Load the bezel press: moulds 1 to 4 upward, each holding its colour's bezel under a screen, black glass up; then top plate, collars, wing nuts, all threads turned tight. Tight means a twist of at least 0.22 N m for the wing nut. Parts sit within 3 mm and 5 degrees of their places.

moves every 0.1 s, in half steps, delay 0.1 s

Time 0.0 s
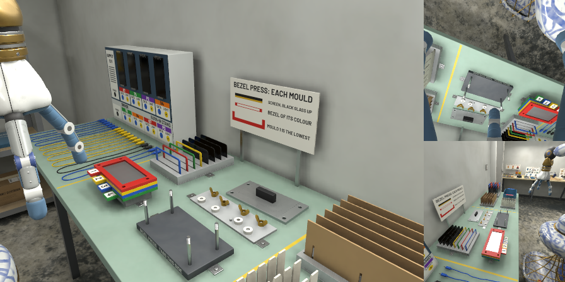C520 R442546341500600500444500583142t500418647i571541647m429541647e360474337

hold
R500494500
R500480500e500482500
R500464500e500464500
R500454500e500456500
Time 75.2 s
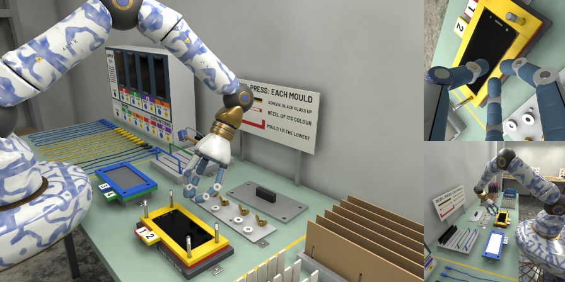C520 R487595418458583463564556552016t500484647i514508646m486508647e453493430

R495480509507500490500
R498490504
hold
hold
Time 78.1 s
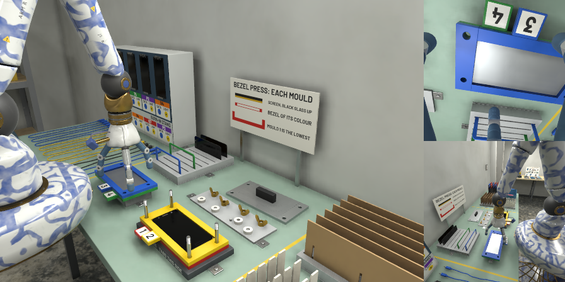C520 R439598450500600499463501593139t500422646i567539646m432539647e418463421

hold
hold
R500520500
R499536497
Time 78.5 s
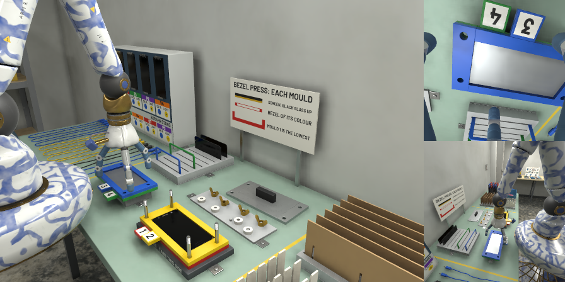C520 R439599451500600500462500592139t500422646i567539646m432539647e418463421

R501532498
R500518500
hold
hold
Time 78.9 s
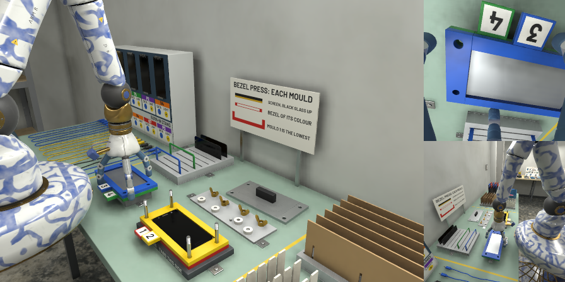C520 R439605451500600500462500592139t500422646i567539646m432539647e422467426

hold
Rt500503500i497498500m503499500
Rt500509500i492496500m508496500
Rt500512500i490494500m511494500
Rt500502501i497498501m503499501
Rt500503502i492495503m508495503
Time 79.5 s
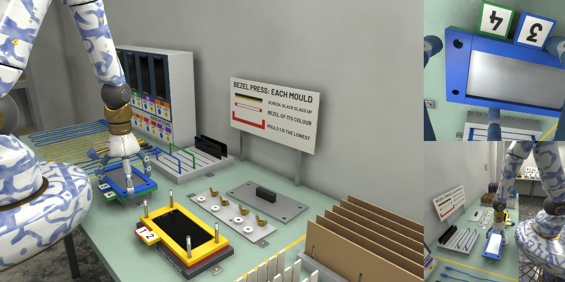C520 R439605451500600500462500592124t500431647i560535646m438535646e422467426

Rt500510502i482490503m518490503
Rt500516502i475487502m525486502
hold
R501498498
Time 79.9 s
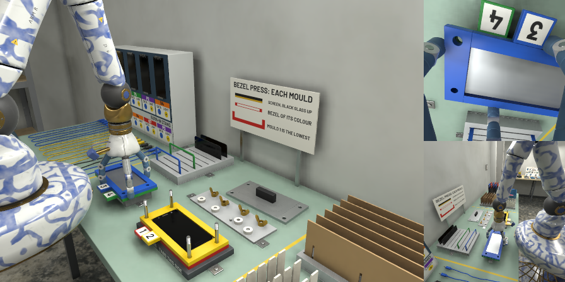C520 R439605451500600500462500592118t500434648i559532648m440533648e422467426

R501486498m524489502
R503472495
R520456475
R539450453
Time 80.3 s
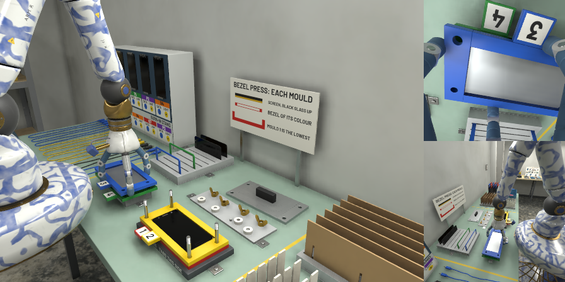C520 R440601449500600499462501592118t500434649i559532648m440532648e420465423

R553452435502500501500
R558460429
R562474426
R564486423
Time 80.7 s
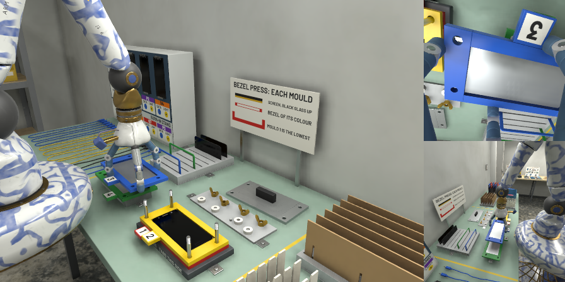C520 R451592435500600500462500592118t500434649i559532648m440532648e417460410

R565494421m525490502
R565500421
R565502424
R565502424e532512478
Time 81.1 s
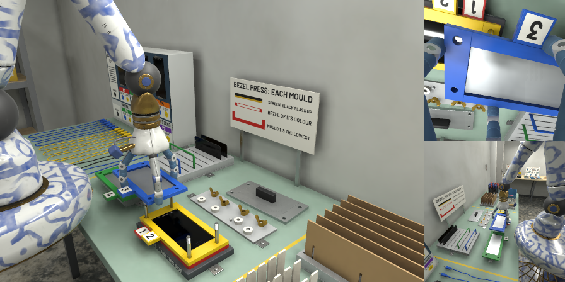C520 R465591418499600500462500592118t500434649i559531648m440533648e421461403

R564500423e532512478
R559500427501500498500e533514477
R546500443e526512477
R530500464i476491501m524491501
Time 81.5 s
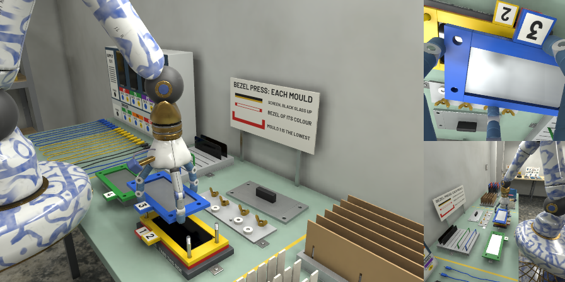C520 R478592402500600501462499592118t500433649i559531648m440533648e429464398

R516500483
hold
hold
hold
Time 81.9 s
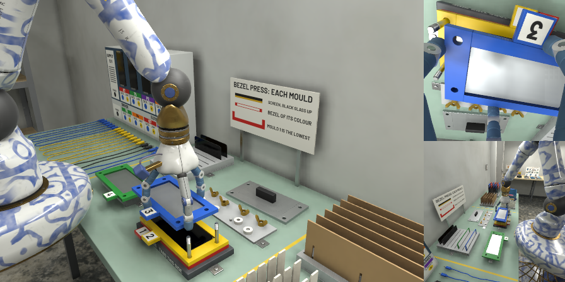C520 R481592398500600500462500592118t500434649i559532648m440533648e431465396

R517498482500498500500
R530500464500496500500
R527504467
R515506481
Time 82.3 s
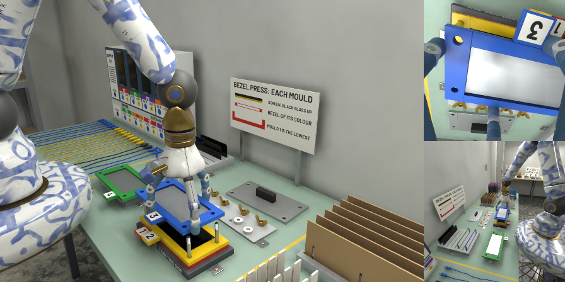C520 R485592394500600500460500592118t500434649i559532648m440533648e433466394

R506508494
R501510498
R500512500
R500512500
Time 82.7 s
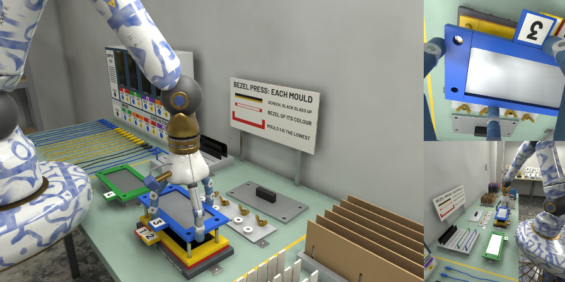C520 R487595392500600500460500592118t500434649i559532648m440533648e436468393

R500508500
hold
R499498502502500501500
hold
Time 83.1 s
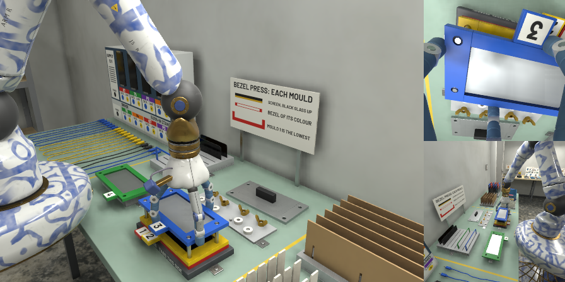C520 R487597392500600500460500592118t500434649i559532648m440533648e437469393

R500498500
R498506499i475491501m525491501
R498512499
hold
